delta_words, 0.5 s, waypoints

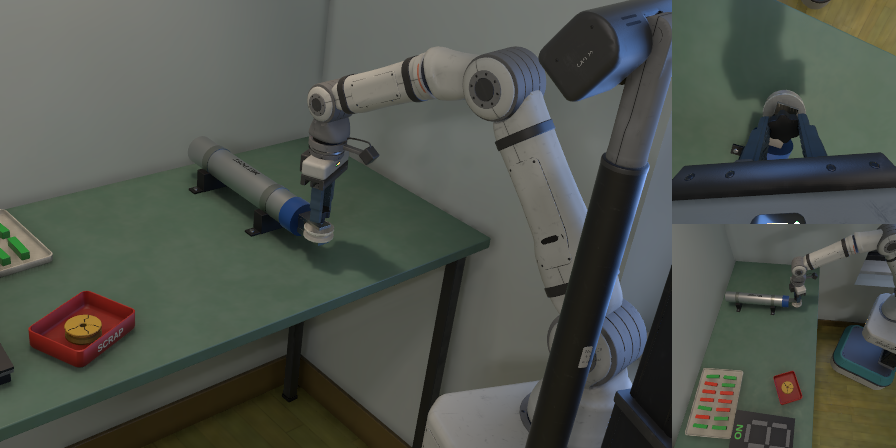R 49 799 1498, 0 100 0, -41 0 -91, 32. Camera 900, 5 48 88, 100 -10 0

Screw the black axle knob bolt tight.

R right 1 down 1 away 1 cw 3 open 12
